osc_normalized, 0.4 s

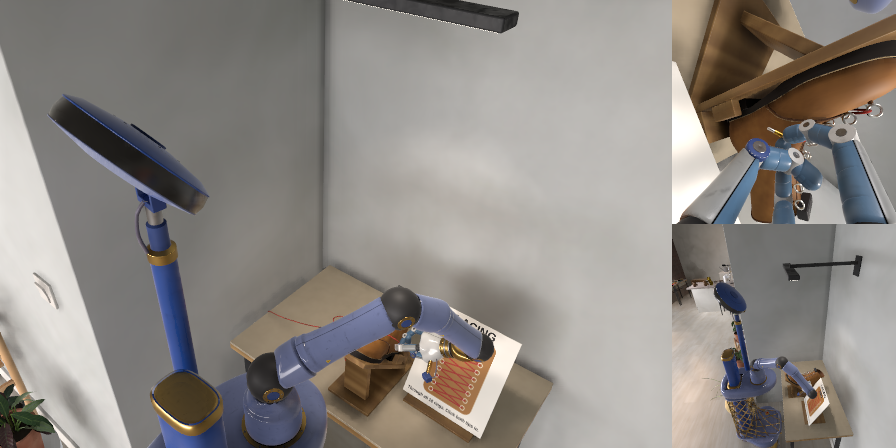R 474 -105 978, -10 86 -50, 1 50 86, 13, tips 0 27 99, 7 3 134, -8 4 133. Base. Camera -517 -618 2174, 65 50 -57, 62 -79 2

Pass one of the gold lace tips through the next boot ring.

[-0.062, 0.117, 0.343, -0.799, 0.099, 0.104, 1.00, 0.000, 0.000, 0.000, 0.000, 0.000, 0.000, 0.000, 0.000, 0.000, 0.000, 0.000, 0.000]
